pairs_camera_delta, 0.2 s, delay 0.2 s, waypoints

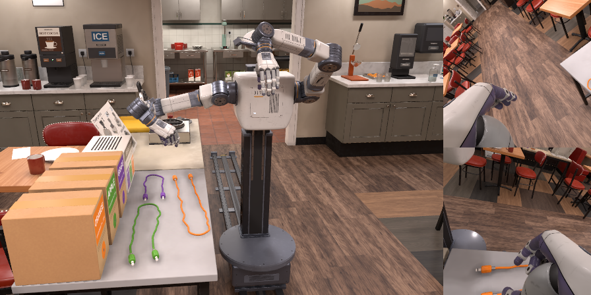R -228 -16 1698, 10 76 64, 96 9 -27, 22, tips 15 21 124, 15 72 125, 6 44 74, -10 41 66, -22 39 60. L 154 -219 1428, 0 94 33, -9 -33 94, 96, tips 15 12 123, 21 -106 124, 4 -106 125, -13 -107 122, -28 -104 102. Base. Camera 739, 0 -94 -33

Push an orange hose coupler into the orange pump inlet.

R: position x=+0 y=+91 z=+42 rotation rx=+7.3 ry=-23.1 rz=-8.6 grip=+1 thumb thumb_x=+0 thumb_y=+0 thumb_z=+0 index index_x=+0 index_y=+0 index_z=+0 middle middle_x=+0 middle_y=+0 middle_z=+1 ring ring_x=+0 ring_y=+0 ring_z=+0 little little_x=+1 little_y=+0 little_z=-1 | L: position x=+0 y=+0 z=+0
